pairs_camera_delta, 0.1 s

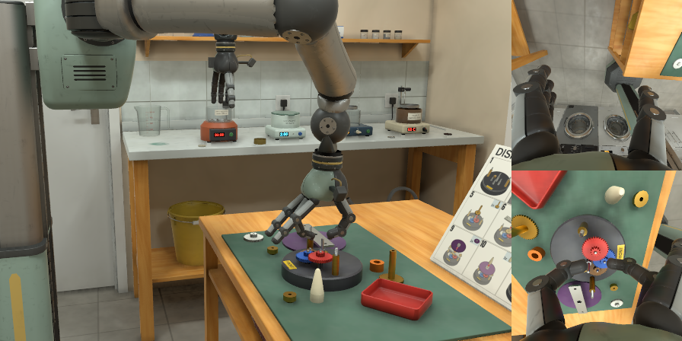R 131 138 1091, -6 98 20, -96 0 -28, 26, tips 0 -22 129, 23 103 129, 0 21 130, -23 102 129. L -92 -215 1663, -1 98 22, 28 21 -94, 126, tips 0 76 145, 23 -74 147, 0 -74 147, -23 -74 147. Base. Camera 1320, 1 -98 -22

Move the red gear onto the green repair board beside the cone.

R: position x=+0 y=+19 z=+3 grip=+1 thumb thumb_x=+0 thumb_y=+0 thumb_z=+0 index index_x=+0 index_y=+0 index_z=+0 middle middle_x=+0 middle_y=+0 middle_z=+0 ring ring_x=+0 ring_y=+0 ring_z=+0 | L: position x=+0 y=+0 z=+0 | base forward=+0 left=+0 turn_left=+0.0
